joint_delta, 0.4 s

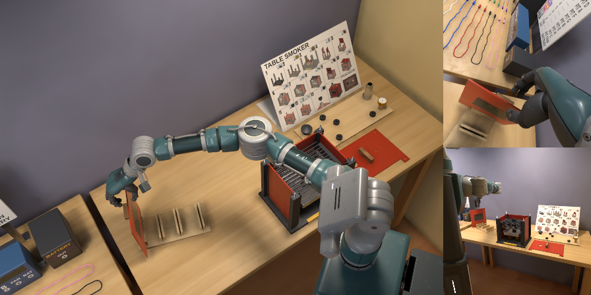R joints 87 22 -89 51 95 -51 -11, 748 -56 255, -1 1 -100, 79 61 0, 30, tips 15 24 124, 23 69 125, 6 69 125, -10 40 66, -21 39 59. Torso joints 787. Base. Camera 96 428 1477, 30 -51 -81, -92 -39 -9

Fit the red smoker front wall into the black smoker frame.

R492494501492496509496501t501500500i500500500m500501500r500500500l500500500 B500500500
